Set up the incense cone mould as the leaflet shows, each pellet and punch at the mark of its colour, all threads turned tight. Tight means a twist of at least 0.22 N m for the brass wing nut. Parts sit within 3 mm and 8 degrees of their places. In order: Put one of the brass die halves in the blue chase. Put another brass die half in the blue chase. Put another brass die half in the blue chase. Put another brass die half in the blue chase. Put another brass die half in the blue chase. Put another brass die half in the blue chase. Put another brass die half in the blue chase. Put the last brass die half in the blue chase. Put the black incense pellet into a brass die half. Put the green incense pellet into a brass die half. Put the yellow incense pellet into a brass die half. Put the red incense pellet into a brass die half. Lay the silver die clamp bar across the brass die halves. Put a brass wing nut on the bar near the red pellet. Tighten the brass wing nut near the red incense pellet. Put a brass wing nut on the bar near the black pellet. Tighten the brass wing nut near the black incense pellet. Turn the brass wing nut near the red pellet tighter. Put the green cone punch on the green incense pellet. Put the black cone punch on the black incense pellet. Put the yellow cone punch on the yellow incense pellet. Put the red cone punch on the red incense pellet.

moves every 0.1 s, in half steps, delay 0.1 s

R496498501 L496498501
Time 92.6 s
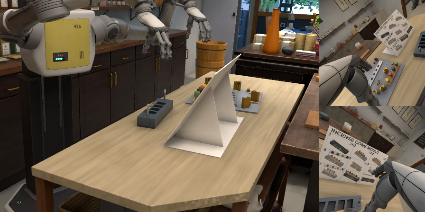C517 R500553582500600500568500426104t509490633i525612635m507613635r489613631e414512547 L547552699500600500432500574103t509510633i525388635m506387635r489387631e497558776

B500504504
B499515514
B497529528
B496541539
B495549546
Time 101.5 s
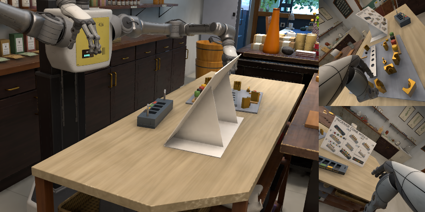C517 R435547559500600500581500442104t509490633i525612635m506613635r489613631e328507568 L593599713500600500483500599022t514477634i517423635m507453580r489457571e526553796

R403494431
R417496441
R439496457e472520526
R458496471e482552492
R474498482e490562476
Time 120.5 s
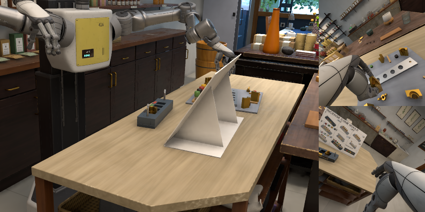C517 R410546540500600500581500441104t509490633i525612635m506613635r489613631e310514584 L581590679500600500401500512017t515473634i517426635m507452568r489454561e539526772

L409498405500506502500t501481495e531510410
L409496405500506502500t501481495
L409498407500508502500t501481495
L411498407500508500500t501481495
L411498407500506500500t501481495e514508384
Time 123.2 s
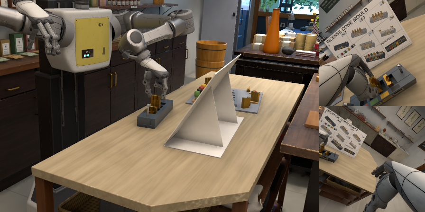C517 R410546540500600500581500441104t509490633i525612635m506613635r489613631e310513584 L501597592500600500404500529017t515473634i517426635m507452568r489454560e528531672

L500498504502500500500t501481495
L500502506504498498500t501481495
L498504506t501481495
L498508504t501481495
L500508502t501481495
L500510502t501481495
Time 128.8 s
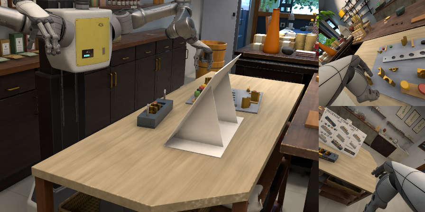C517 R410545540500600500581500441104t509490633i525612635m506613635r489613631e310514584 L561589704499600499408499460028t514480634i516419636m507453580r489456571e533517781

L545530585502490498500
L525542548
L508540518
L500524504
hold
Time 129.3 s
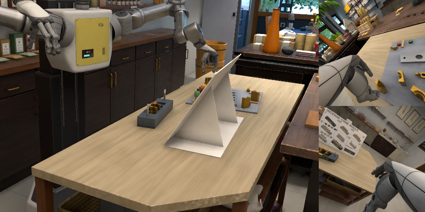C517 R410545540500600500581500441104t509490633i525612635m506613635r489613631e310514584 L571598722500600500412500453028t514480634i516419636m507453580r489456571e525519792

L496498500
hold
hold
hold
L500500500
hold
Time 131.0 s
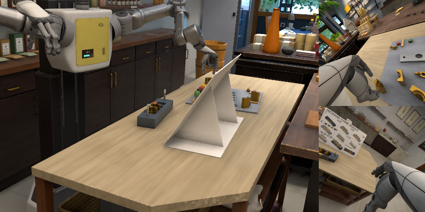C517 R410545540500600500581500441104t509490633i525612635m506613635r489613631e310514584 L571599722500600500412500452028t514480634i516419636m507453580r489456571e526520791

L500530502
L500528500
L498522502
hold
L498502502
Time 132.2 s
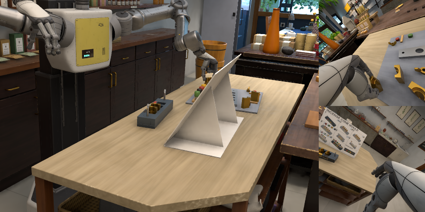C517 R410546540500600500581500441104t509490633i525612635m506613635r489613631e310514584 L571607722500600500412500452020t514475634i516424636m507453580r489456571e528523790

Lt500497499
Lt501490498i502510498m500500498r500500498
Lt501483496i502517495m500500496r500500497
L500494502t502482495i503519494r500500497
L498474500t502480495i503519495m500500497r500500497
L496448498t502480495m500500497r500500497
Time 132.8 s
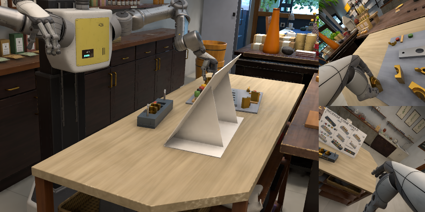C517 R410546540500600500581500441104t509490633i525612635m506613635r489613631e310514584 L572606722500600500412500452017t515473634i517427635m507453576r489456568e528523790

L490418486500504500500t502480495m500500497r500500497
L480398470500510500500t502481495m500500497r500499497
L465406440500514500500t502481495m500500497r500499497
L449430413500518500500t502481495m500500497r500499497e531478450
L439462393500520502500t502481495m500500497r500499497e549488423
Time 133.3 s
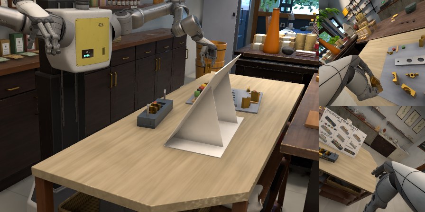C517 R409545540500600500581500441104t509490633i525612635m506613635r489613631e310514584 L566586713501600500409500459017t515473634i517426636m507453571r489455563e526518790

L435484385500522502500t502481495m500499497e555494407
L434496383500522502500t502481495r500499498e559514395
L434496383500522500500t502481495i501519494e565560393
L431498385500524500500t502481495e559566387
L431500387500524502500e542522379
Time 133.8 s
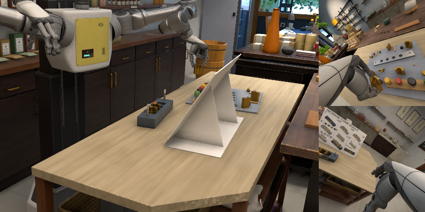C517 R410546540500600500581500441104t509490633i525612635m506613635r489613631e310514584 L550582683500600500403500477017t515473634i516426636m507452568r489454560e541521767

L431498385500524502500t502481495e524472372
L431498385498524500500t502481495e510454370
L432496385498524500500t502481495e500460370
L433496387498524500500t502481495e494478372
L433498387498524502500t502481495e490496378
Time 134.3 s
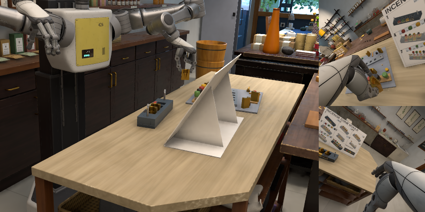C517 R409546540500600500581500441104t509490633i525612635m506613635r489613631e310514584 L532583652500600501400500498017t515473634i516427635m507452568r489454560e547517733

L435496387498524502500t502481495e484504382
L435498387498522500500t502481495e478506384
L433496387498522500500t502480495e469506386
L433500387498520500500t502480495e463510390
L435506389496520500500t502481495e457514395
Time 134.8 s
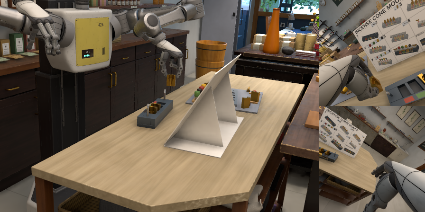C517 R410546540500600500581500441104t509490633i525612635m506613635r489613631e310514584 L515583622500600502402500518017t515473634i516427635m507452568r489454560e541517701

L445530407496516500500t502481495e463526414
L459554429498512502500t502481495i503518495
L478562462498508502500t502481495
L494554488t502481495
L502530502t502482495
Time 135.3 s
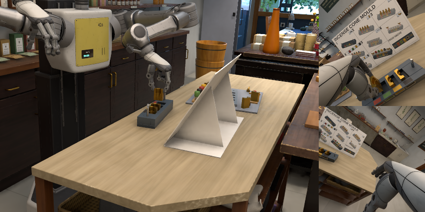C517 R409546540500600500581500441104t509490633i525612635m506613635r489613631e310514584 L504594603500600502404500529017t515473634i516427635m507452568r489454560e533524680

Lt502481495
Lt502481495
Lt502481495
L500498504498500500500t502481495
L500498504t502481495
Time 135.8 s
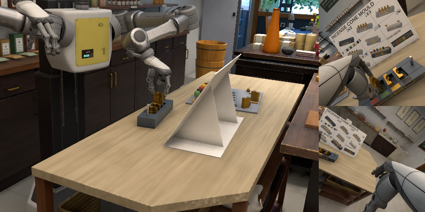C517 R409546540500600500581500441104t509490633i525612635m506613635r489613631e310514584 L504596603500600501404500529017t515473634i516427635m507452568r489454560e533527680

Lt502481495
L500496502t502481495
Lt502481495
Lt502481495
Lt502481495
L500498504t502481495
L500500506500498500500t502481495
L498504506t502481495
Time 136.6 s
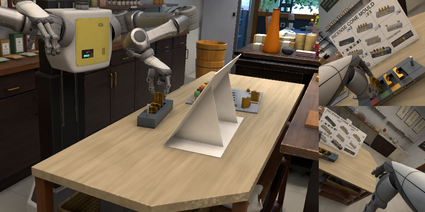C517 R409546540500600500581500441104t509490633i525612635m506613635r489613631e310514584 L505597603500600500404500529017t515473634i516427635m507452568r489454560e533528680

L498508504t502481495
L500510502t502481495
L500510504t502481495
L500508504t502481495
L500508504t502481495
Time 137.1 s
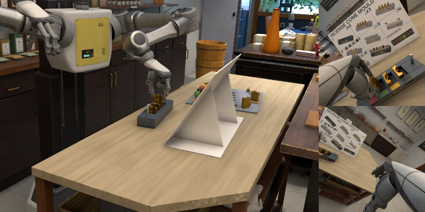C517 R410546540500600500581500441104t509490633i525612635m506613635r489613631e310514584 L504599603500600500404500528017t515473634i516427635m507452568r489454560e533529680

L500508504t502481495
L500510504t502481495
L500510504t502481495
L500508504t502481495
L500508504t502481495
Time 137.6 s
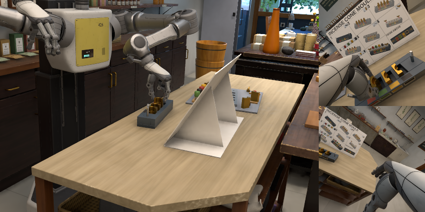C517 R409546540500600500581500441104t509490633i525612635m506613635r489613631e310514584 L505603603500600500404500529017t515473634i516427635m507452568r489454560e534531680

L498510504t502481495
L498510504t502481495
L500508504t502481495
Lt501481495
Lt501481495
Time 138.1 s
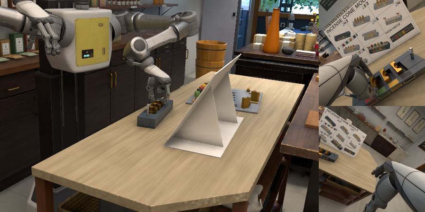C517 R410546540500600500581500441104t509490633i525612635m506613635r489613631e310514584 L505605604500600500404500529017t515473634i516427635m507452568r489454560e534534680

L498496502t501481495
Lt501481495
Lt501481495
Lt501481495
L498496504t501481495
L498496506t501481495
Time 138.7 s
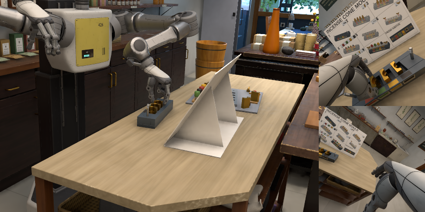C517 R410546540500600500581500441104t509490633i525612635m506613635r489613631e310514584 L505605604500600500404500529017t515473634i516427635m507452568r489454560e534534680

Lt501481495i503519495
Lt501481495
Lt501481495
Lt501484496i502517495
Lt500494499i500507499
L500498504t500501500i500501500
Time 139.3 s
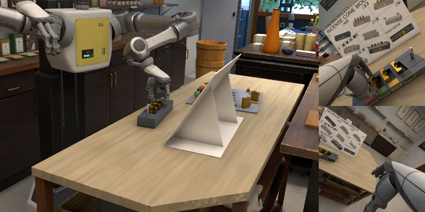C517 R410546540500600500581500441104t509490633i525612635m506613635r489613631e310514584 L505605604500600500404500528017t515472634i516426636m507452568r489454560e534534680

Li500499500
Lt500501500
Lt500501500i501500500
L500498502t500502500i501499500
Lt499505500i500495500m500501502r500501502
Lt499505500i499494500m500501506r500501506
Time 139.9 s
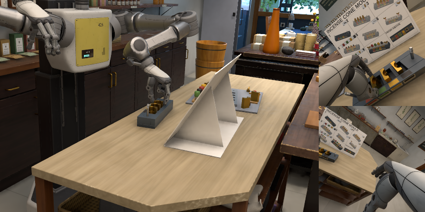C517 R409546540500600500581500441104t509490633i525612635m506613635r489613631e310514584 L505605604500600500404500529021t514475634i517423636m507452568r489454560e534534680

Li499496500m500501506r500501506
Lm500500507r500501506
Lm499500506r500501505
Lm499500505r500501504
L500484502i500501500r500501503e498486498
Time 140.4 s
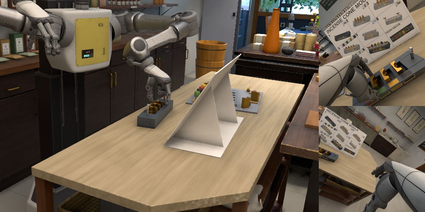C517 R409546540500600500581500441104t509490633i525612635m506613635r489613631e310514584 L505605604500600500404500529028t514480634i516418636m507453577r489456568e534534680

L500466502m500500502e496474498
L498442504e496462502
L498426504e496454506
L500414502
L500416502
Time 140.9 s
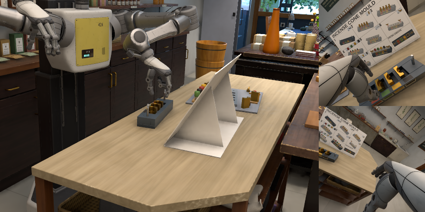C517 R409546540500600500581500441104t509490633i525612635m506613635r489613631e310514584 L505595604500600500404500528028t514480634i516418636m507453580r489457571e534526681

L500432504
L500448502
L500470502
hold
hold
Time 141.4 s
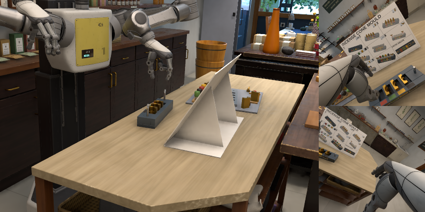C517 R409546540500600500581500441104t509490633i525612635m506613635r489613631e310514584 L505579604500600500404500529028t514480634i516418636m507453580r489457571e533517683

hold
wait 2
B506503500
B519508500
B531512500
B537515500
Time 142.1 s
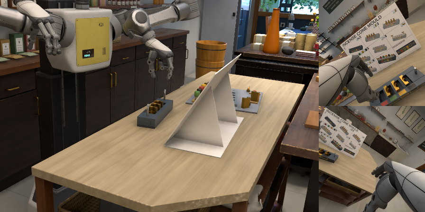C517 R411545540501600500581500441104t509490633i525612635m506613635r489613631e314514583 L506579604500600500404500529028t514480634i516418636m507453580r489457571e536517682

B535514500
B524510500
hold
hold
hold
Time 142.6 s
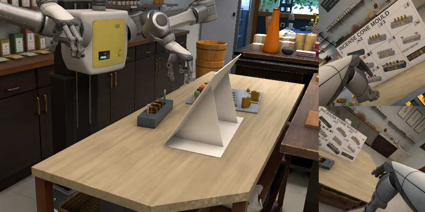C517 R429546535499600500581501441104t509490633i525612635m506613635r489613631e328514580 L524580599499600500404499528028t514480634i516418636m507453580r489457571e551517679

hold
hold
hold
hold
hold
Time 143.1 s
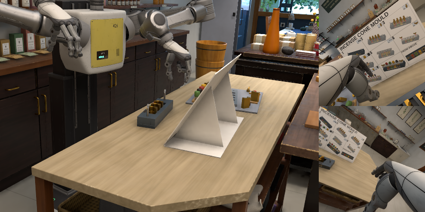C517 R428546535500600500581500441104t509490633i525612635m506613635r489613631e328513580 L523580600499600500404499528028t514480634i516418636m507453580r489457571e550517679

hold
hold
E499500
E486501
E458504
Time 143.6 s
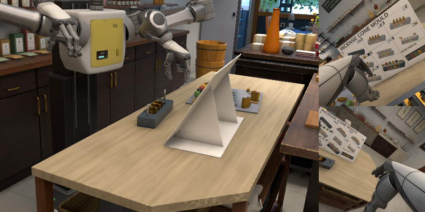C517 R427546536500600500581500441104t509490633i525612635m506613635r489613631e328514580 L522580600500600500404500529028t514480634i516418636m507453580r489457571e550517679

E424507
E398510
E390511
E404510
E436506
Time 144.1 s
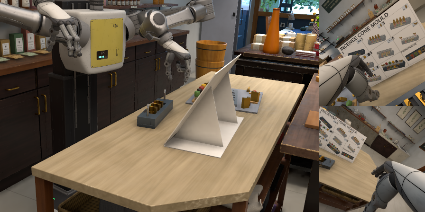C517 R427546536500600500581500441104t509490633i525612635m506613635r489613631e328514580 L522579600500600500404500529028t514480634i516418636m507453580r489457571e550517679

hold
hold
hold
hold
hold
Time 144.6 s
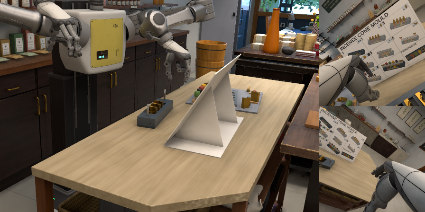C517 R427546536500600500581500441104t509490633i525612635m506613635r489613631e328514580 L522579600500600500404500529028t514480634i516418636m507453580r489457571e550517679

hold
R517498496 L506498524500510500500
R537496488 L516498547500522500500
R565494479 L531498566500534500500
R584494472 L540498576498544501500
R601496465 L548500578498552501500
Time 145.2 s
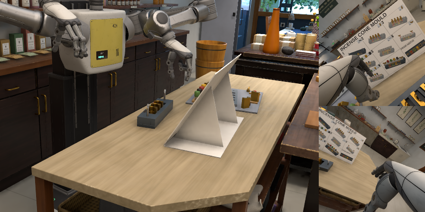C517 R434545533500600500581500441104t509490633i525612635m506613635r489613631e334512573 L525579607500600500409500542028t514480634i516418636m507453580r489457571e556517689

R608496461 L556500571500556500500e538508642
R602496462 L564498558500556500500e526508638
R586496468 L567498547501558502500
R566496476 L570498538501558502500
R547496484 L573498531499558503500
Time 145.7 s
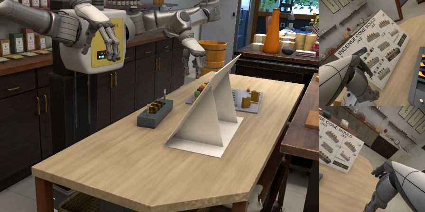C517 R460545523499600501581501441104t509490633i525612635m506613635r489613631e356510555 L540580623500600501440500580028t514480634i516418636m507453580r489457571e565520724

R523496492 L572496527498556501500
L574498526498556501500
L575498523498556501500
L574496519498556501500
L575496516498556501500
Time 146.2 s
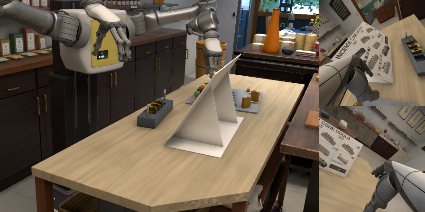C517 R466544520500600500581500441104t509490633i525612635m506613635r489613631e362510552 L559580630500600501487499599028t514480634i516418636m507453580r489457571e563519743

L576498515500558500500
L577498512500558500500
L576498510500558500500
L579498508500558500500
L584502508500558500500
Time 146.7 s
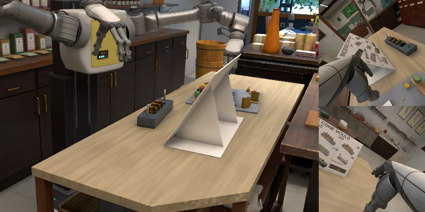C517 R466545520500600500581500441104t509490633i525612635m506613635r489613631e362510552 L579580633500600500537500593028t514480634i516419636m507453580r489457571e565524739

L584518505502558499500e505536390
R499498503500498500500 L579536501502558499500e494536370
L559560500502552499500e488540367
L539578501503544498500
L519574504503526498500
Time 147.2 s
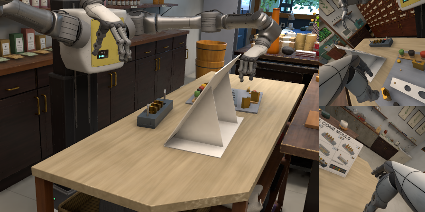C517 R467545520500600500581500442104t509490633i525612635m506613635r489613631e362510552 L600586634498600498578502563028t514480634i516419636m507453580r489457571e566534713

L503556505503510498500
L497532507502502496500
hold
hold
hold
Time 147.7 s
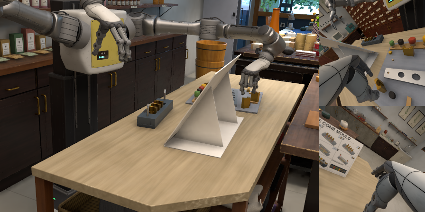C517 R466544521500600500581500442104t509490633i525612635m506613635r489613631e362510552 L602599634499600499585501553028t514480634i516419636m507453580r489457571e564541704

hold
hold
hold
R502496506
hold
hold
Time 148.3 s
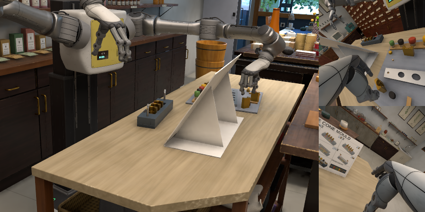C517 R466544520500600500581500442104t509490633i525612635m506613635r489613631e362510552 L602599634500600500585500553028t514480634i516419636m507453580r489457571e564541704

hold
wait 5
L495508503
L492516505500498500500
L492526505
L495530503
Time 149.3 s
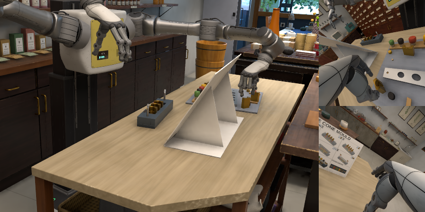C517 R467544521500600500581500442104t509490633i525612635m506613635r489613631e362510552 L601601634500600500584500554028t514480634i516419636m507453580r489457571e564542705

L497526502
L498520504
L498510504
hold
hold
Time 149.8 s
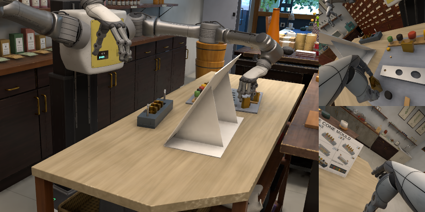C517 R467544521500600500581500442104t509490633i525612635m506613635r489613631e362510552 L601607634500600500584500554028t514480634i516419636m507453580r489457571e564546705

Lt500498500i500504500
Lt501495500i500507500
Lt501494500i500508500
Lt501495500i500507499
Lt501495500
Lt500497499i500507498
Lt501490497i502513497m500500497r500500498
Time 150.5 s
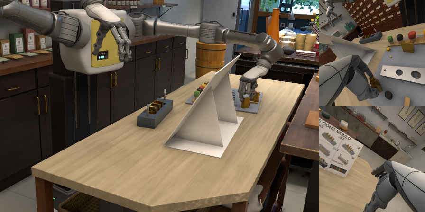C517 R467544521500600500581500442104t509490633i525612635m506613635r489613631e362510552 L601607634500600500584500554019t514475635i516426636m507453580r489457571e564546705

Lt501483496i503520495r500500497
L498494504t502480495i503520494m500500496r500500497
L498472504t501480495m500500497r500500497
L495446503500496500500t501480495i502518495m500500497r500500497
L483418506500480500500t501480495m500500497r500500497e508452545
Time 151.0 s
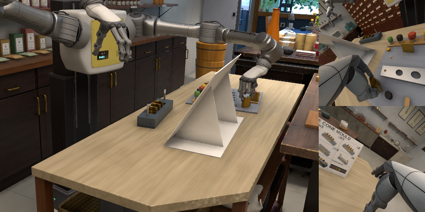C517 R467545521500600500581500442104t509490633i525612635m506613635r489613631e362510552 L601605634500600500584500554018t514475634i517428635m507453576r489457568e564545706

Re503498498 L464404511500462500500t502480495m500500497r500499497
L439412516500450500500t502481495m500500497r500499497
L418432517498444501500t502481495m500500497r500499497
L407460511498440501500t501481495m500500497r500499497
L406480502498440501500t501481495i503519494m500499497
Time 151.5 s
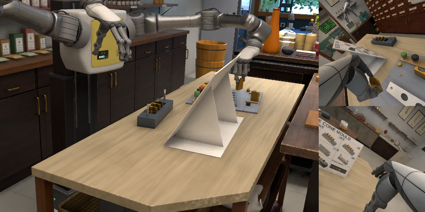C517 R467544521500600500581500442104t509490633i525612635m506613635r489613631e362510552 L590585636501600501562499579017t515474634i516428636m507453571r489456563e566530730

L406492495498440501500t501481495r500499499
R498498501 L410496490497440502500t501481495m500499499r500498499
L411498484496440501500t501481495
L411498481497440499500t501481495
L411498481498442501500t501481495
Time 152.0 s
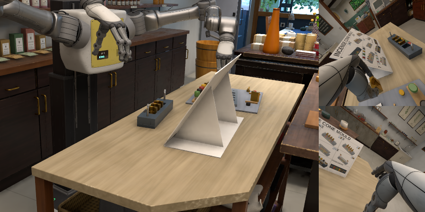C517 R467544521500600500581500442104t509490633i525612635m506613635r489613631e362510552 L567583634500600501512499599018t515474634i516428636m507452568r489453560e563519745

L413498480498442501500t501481495
L416498478497440499500t501481495
L416498474497440499500t501481495
L416498474498440501500t501481495
L413498473498440501500t501481495e499496384
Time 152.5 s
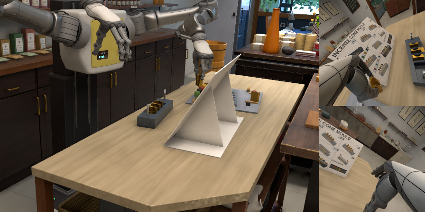C517 R467544521500600500581500442104t509490633i525612635m506613635r489613631e362510552 L545583628500600500460500592018t515474634i516428636m507452568r489453560e565520735

L411498470500440500500t501481495e488486365
L410498468502440499500t501481495e477484351
L406500466502440499500t501481495e459484338
L404508462502442499500t501481495e444486336
L411532465503446501500t501481495e435500349
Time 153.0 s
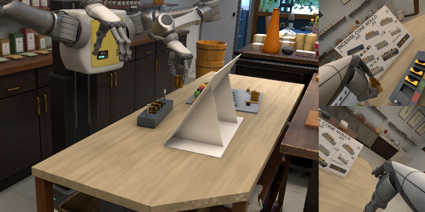C517 R467544520500600500581500442104t509490633i525612635m506613635r489613631e362510552 L522583619499600499418500558018t515474634i516428636m507452568r489453560e561518701

L427556471503454501500t501481495e430498371
L457562485503472501500t501481495e455508420
L483552496t501481495e479518461
L499530506500498500500t501481495
Lt501481495
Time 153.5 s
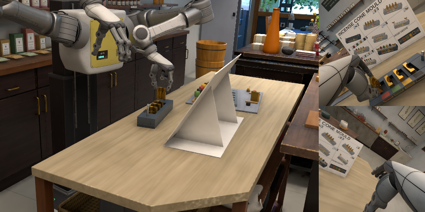C517 R466544520500600500581500442104t509490633i525612635m506613635r489613631e363510552 L507595612500600500404500529018t514474634i516428636m507452568r489453560e548519675

Lt501481495
Lt501481495
L498498501t501481495
Lt501481495
Lt500481495
